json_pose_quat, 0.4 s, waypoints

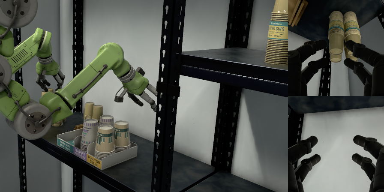R 567 -271 905, 71 -11 -69, 15 99 0, 60, tips 19 -38 147, 18 38 147, -18 38 147, -18 -38 147. L 521 247 871, 40 30 -86, -59 81 0, 30, tips 18 23 146, 18 -23 146, -18 -23 146, -18 23 147. Base. Camera -327 -954 1215, 76 60 -25, 63 -77 5
{"right": {"position": [0.567, -0.271, 0.905], "rotation": [0.390, 0.071, 0.918, -0.030], "gripper": 0.060, "thumb": [0.019, -0.038, 0.147], "index": [0.018, 0.038, 0.147], "middle": [-0.018, 0.038, 0.147], "ring": [-0.018, -0.038, 0.147]}, "left": {"position": [0.521, 0.247, 0.871], "rotation": [0.247, -0.298, 0.918, 0.081], "gripper": 0.030, "thumb": [0.018, 0.023, 0.146], "index": [0.018, -0.023, 0.146], "middle": [-0.018, -0.023, 0.146], "ring": [-0.018, 0.023, 0.147]}, "base": [0.000, 0.000, 0.000]}

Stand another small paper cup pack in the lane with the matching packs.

{"right": {"ring": [-0.018, -0.037, 0.147]}, "left": {"position": [0.565, 0.280, 0.844], "rotation": [0.036, -0.297, 0.954, 0.011], "gripper": 0.031, "ring": [-0.018, 0.024, 0.146]}}
